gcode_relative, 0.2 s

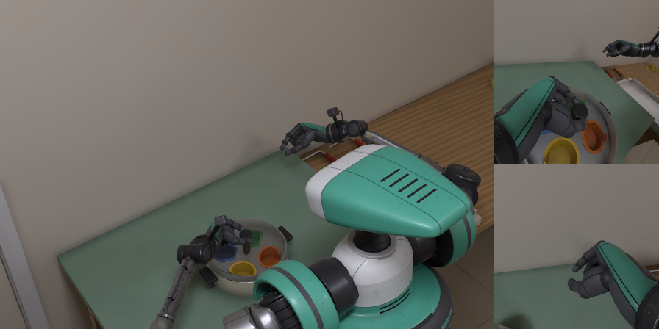R 622 -244 1000, 16 83 -53, 98 -19 1, 5, tips 15 32 124, 16 62 126, 6 43 74, -10 40 66, -21 39 60. L 430 53 975, -21 -79 -58, -97 26 -1, 17, tips 16 -24 124, 15 -68 125, 7 -45 63, -10 -43 56, -22 -42 51. Base. Camera -604 763 2286, 62 -44 -65, -59 -81 -2

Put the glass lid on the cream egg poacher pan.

T1 G91 G1 X0.0 Y0.0 Z0.0 A0.0 B0.0 C0.0 S5.4
T2 G91 G1 X-2.1 Y0.5 Z-2.3 A-0.1 B-0.6 C0.0 S2.1
